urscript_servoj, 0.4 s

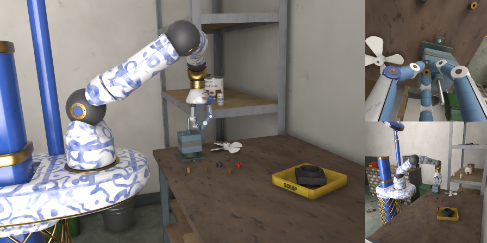R joints 22 57 79 103 -59 74 -90, 459 216 130, 0 -1 -100, -96 29 -1, 8, tips 0 -11 146, 10 6 146, -11 6 146. Torso joints 513. Base. Camera 117 -959 420, 22 95 -21, 97 -24 -5
servoj([0.3873, 0.9876, 1.3824, 1.8019, -1.0314, 1.3002, -1.5652])
rq_move(241)
set_thumb([0.000, -0.011, 0.146])
set_index([0.010, 0.006, 0.146])
set_middle([-0.011, 0.006, 0.146])
set_torso([0.513])
set_base([0.000, 0.000, 0.0000])

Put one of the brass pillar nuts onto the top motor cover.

servoj([0.3801, 1.0002, 1.3606, 1.8108, -1.0482, 1.2777, -1.5575])
rq_move(255)
set_thumb([0.000, -0.001, 0.141])
set_index([-0.003, -0.001, 0.139])
set_middle([0.002, -0.001, 0.139])
